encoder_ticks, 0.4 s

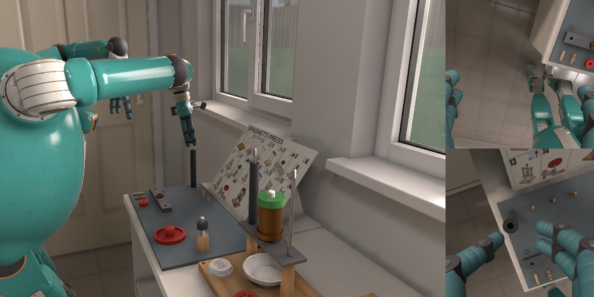R joints 106 17 -84 61 -91 87 3, 541 45 195, 13 -14 -98, -46 -89 6, 34, tips 0 -26 146, 12 25 147, -12 25 147. L joints 87 80 -56 127 -75 95 -22, 358 235 287, 0 0 -100, 0 -100 0, 126, tips 0 75 145, 12 -74 147, -12 -74 147. Torso joints 472. Base. Camera -101 -1084 521, 55 79 -27, 82 -57 1
3256,2241,1092,2738,1015,3033,2078,34,0,-26,146,12,25,147,-12,25,147,3033,2959,1412,3490,1192,3132,1802,126,0,75,145,12,-74,147,-12,-74,147,472,0,0,2048

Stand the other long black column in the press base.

3258,2206,1091,2688,1012,3027,2065,34,0,-26,146,12,25,147,-12,25,147,3032,2960,1412,3490,1192,3131,1801,126,0,75,145,12,-74,147,-12,-74,147,472,0,0,2048
